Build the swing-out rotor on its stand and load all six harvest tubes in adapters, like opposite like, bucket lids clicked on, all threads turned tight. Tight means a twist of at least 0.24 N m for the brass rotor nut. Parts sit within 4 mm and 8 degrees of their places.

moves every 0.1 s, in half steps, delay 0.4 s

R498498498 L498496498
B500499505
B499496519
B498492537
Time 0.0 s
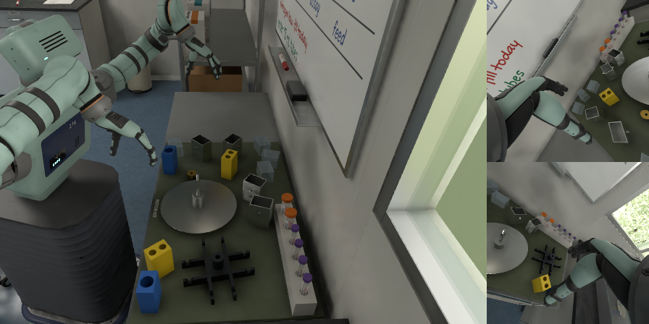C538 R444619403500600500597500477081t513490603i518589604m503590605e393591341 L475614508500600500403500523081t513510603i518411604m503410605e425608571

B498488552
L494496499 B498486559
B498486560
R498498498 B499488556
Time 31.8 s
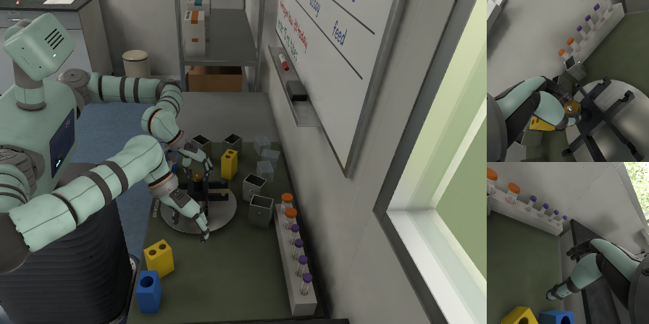C538 R477654380500600500585500447073t512496605i517582606m504582605e412607332 L474666443499600500400499507025t514479604i518442605m503441605e443636518

L498498504498596500500
L500498504500596500500
L500496502500596500500t499484495e506502460
L500496502500596500500
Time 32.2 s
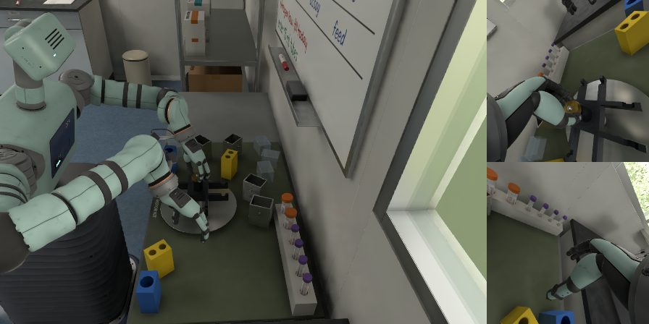C538 R477654380500600500585500447073t512496605i517582606m504582605e412607332 L474666443500600501431499572025t514480604i518443605m503441605e439648526

L500498502500596498500
L500496502500596498500
L500496500500574500500
L498496500500536500500
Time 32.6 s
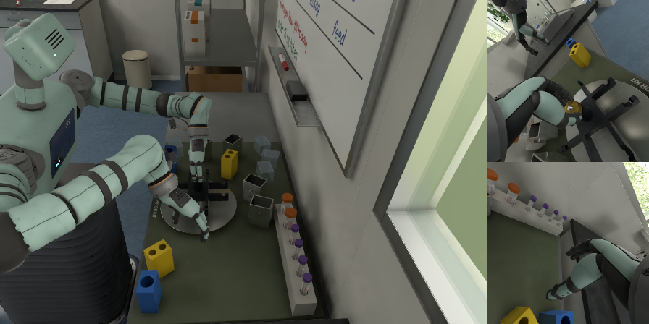C538 R477654380500600500585500447073t512496605i517582606m504582605e412608332 L474666444500600500496500600025t515480604i518443605m503442605e439651523

L498496500
Lt497483495m501504499
hold
L498496500t498491498i500505498m500502499
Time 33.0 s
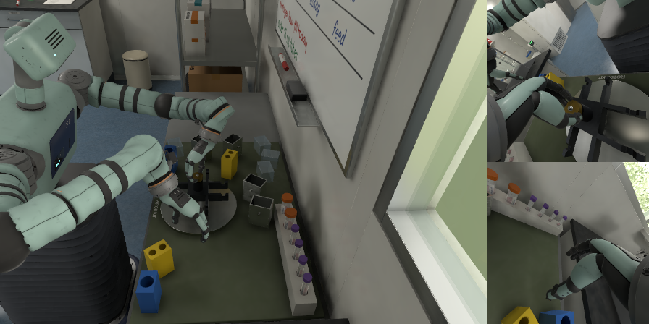C538 R477654380500600500585500447073t512496605i517582606m504582605e412608332 L474666444500600499558501581025t515481604i518443605m503443605e442644510

L498494500t501500500i499500500m499500500
Lt500501500i500499500m499499500
L498494500t500501500i500498500m500498500
L498494502t500501500i500498500
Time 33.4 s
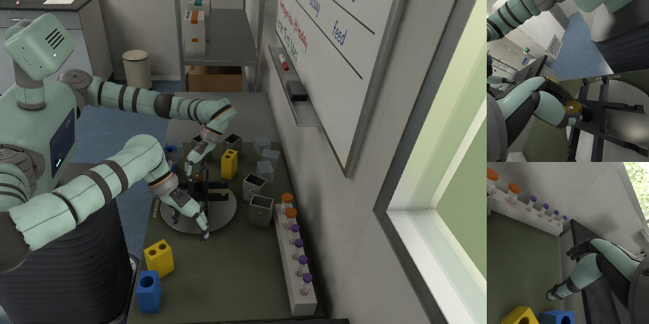C538 R477653381500600500585500447073t512496605i517582606m504582605e412608332 L474666444500600499562501579025t515480604i518443605m503442605e442644509

L498492502t499502500i500497500m500497500
Lt498508500i500491500m500491500
L496494502t497508500
L496494502500478500500t498504500i500494500m501494500
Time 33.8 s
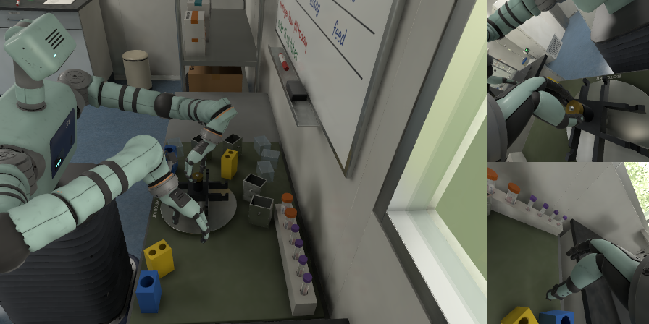C538 R477654380500600500585500447073t512496605i517582606m504582605e412608332 L474666443500600499562501579029t516483604i518442605m503441605e442643509

L498496502500436500500
L498498504500406500500e488542563
L498498504500398498500
L498496502500398500500
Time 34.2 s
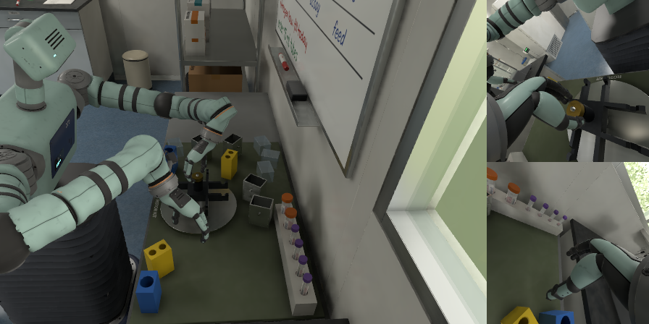C538 R477654380500600500585500447073t512496605i517582606m504582605e412608332 L474665443500600500562500579043t514489604i518434605m503434605e442643509

L498496500498400500500e492502537
L500498500498398500500
L500498500498398500500
L500496500500398500500e511466487
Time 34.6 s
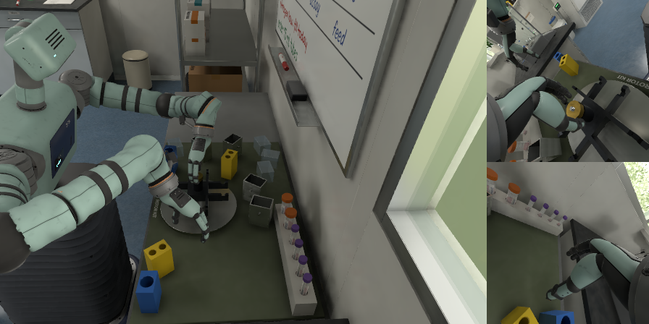C538 R477654380500600500585500447073t512496605i517582606m504582605e412608332 L474665444500600501505499600046t513490604i518432605m504431605e440649521

L500496502500398500500
L500496502498420500500
L498494500498462498500
L498496502500490500500
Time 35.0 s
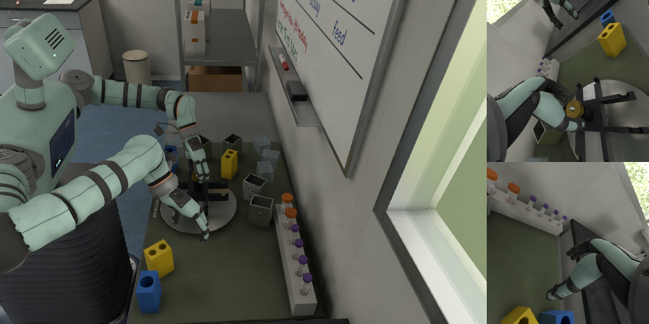C538 R477654380500600500585500447073t512496605i517582606m504582605e412607332 L474665443500600500434500575046t513490604i518432605m504431605e440646528

hold
hold
L494502501t499494500i500505500m500505500
L492508501
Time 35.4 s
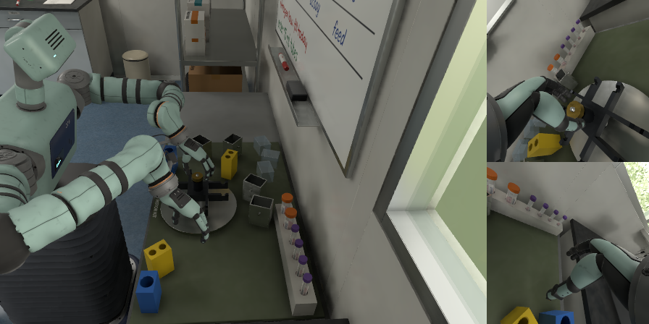C538 R477654380500600500585500447073t512496605i517582606m504582605e412608332 L475665443501600500404501529046t513490604i518432605m504431605e442638523

Li500505500m500505500
L498498502t500496500i500505500m500505500
Lt500496500i500505500m500505500
L498498502t500496500i500505500m500505500
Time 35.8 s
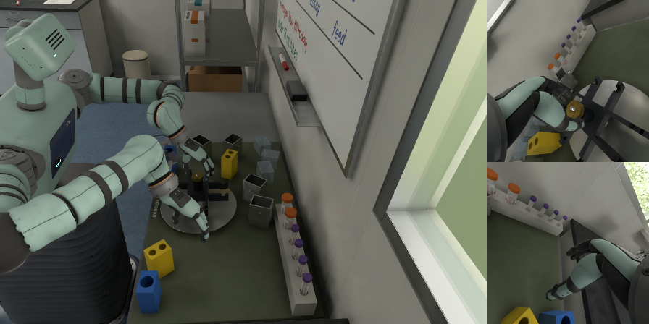C538 R477654380500600500585500447073t512496605i517582606m504582605e412608332 L474665443500600500404500528044t513489604i518433605m504433605e442638522

Lt500496500i499500500m500499500
L496496502t500496500i500499500m500499500
Lt501490498i500509498m500504499
L498498502t504469488i499525492m500514496
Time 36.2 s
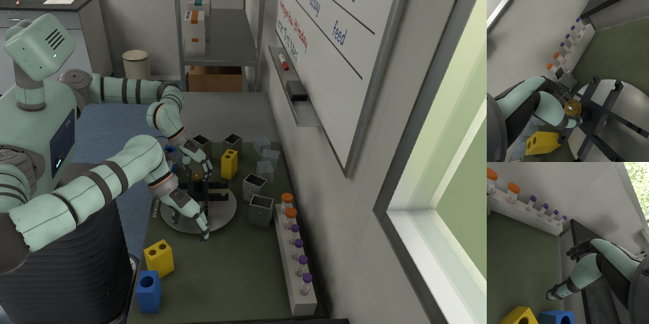C538 R477654380500600500585500447073t512496605i517582606m504582605e412608332 L474666443500600500404500529032t513483605i518439605m504439605e442639523

L498498502t507454472i499536483m500521492
L498498504500506500500t508451465i499537479m501521490
L496498504500540500500t508451464i499537479m502522490
L497498506500574500500
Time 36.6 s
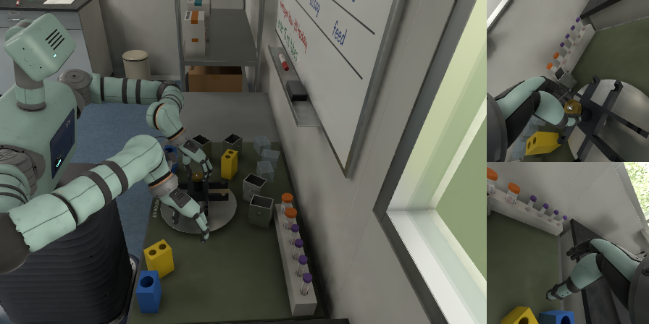C538 R477654380500600500585500447073t512496605i517582606m504582605e412608332 L474666443500600500404500529027t513479604i518440605m504440605e442639522

L497498506500590500500m499523490
L498498504500590500500m496524489e487542511
L498496504498572500500
L496496502498550500500
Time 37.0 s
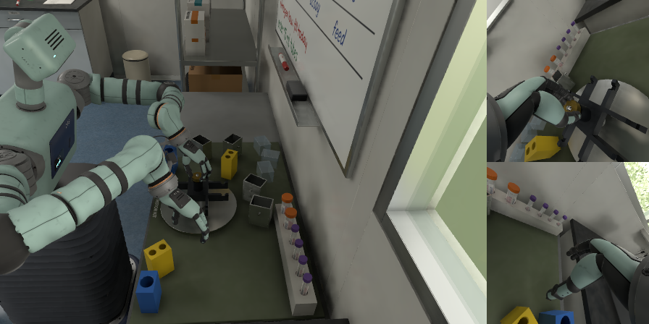C538 R477654380500600500585500447073t512496605i517582606m504582605e412608332 L474667443500600500412500548022t514477604i519444605m507441605e440643526

L494496501500540500500
L494496501500538500500
L494496501500538502500t498453465
L494496503500538502500
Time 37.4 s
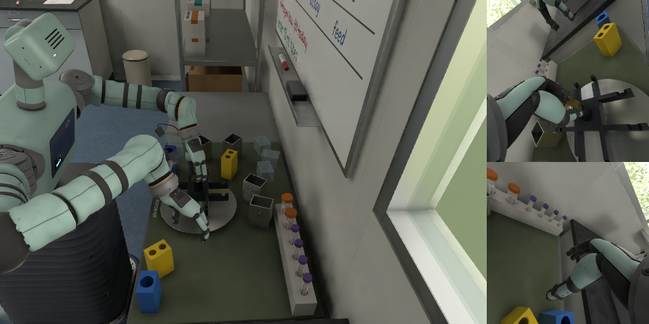C538 R477654380500600500585500447073t512496605i517582606m504582605e412607332 L474667443500600500449500586021t520476604i519444605m507442605e439649528

L494496503500538500500
L494496503500538500500
L499496506500536500500
L511498509500536500500t499471476i498527482m496519491
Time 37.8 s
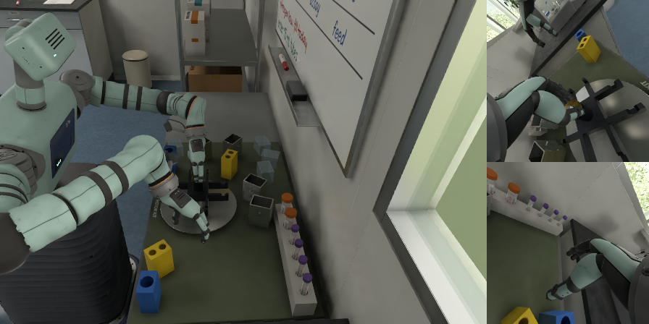C538 R477654380500600500585500447073t512496605i517582606m504582605e412607332 L474667443500600500475500597020t523476603i518444605m507442605e439650526

L511498513500536500500i499526484
L509498515500534498500t501471475i499527483m498517491
L507500515502534498500t501471474i498530482m503518492
L507500515502532500500i499531480
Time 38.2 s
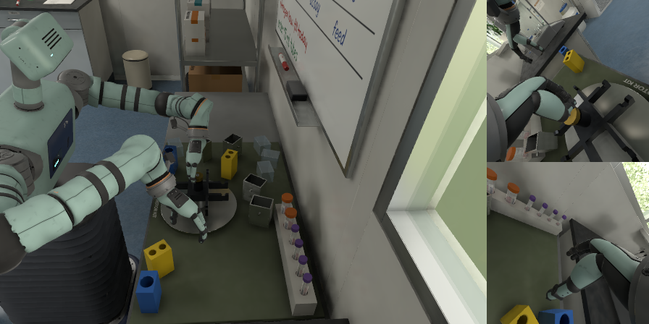C538 R476653379500600501585500447073t512496605i517582606m504582605e412607332 L472666442500600500507500600000t520457597i517456601m508450603e440649521

L507500515500520500500t500471473i498532479m501519490
Lt497476478i498533478m502518490
Lm502518490
L506500517502498498500t497477478i498533477m502519489
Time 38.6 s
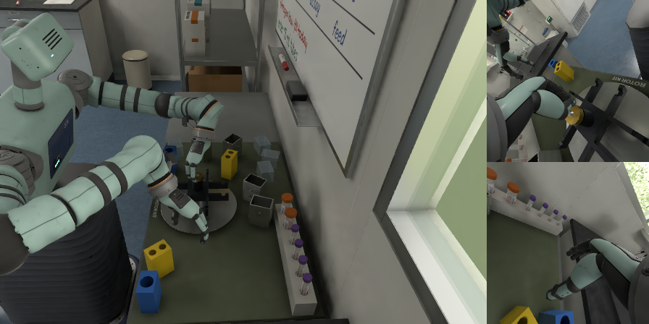C538 R477654380500600501585500447073t512496605i517582606m504582605e412607332 L473666442500600499530501595000t522455597i517453603m503451604e441648518

Lt497476477i498534476
L499498506500500500500t497476476m502519489
L499498506
Lt497478477
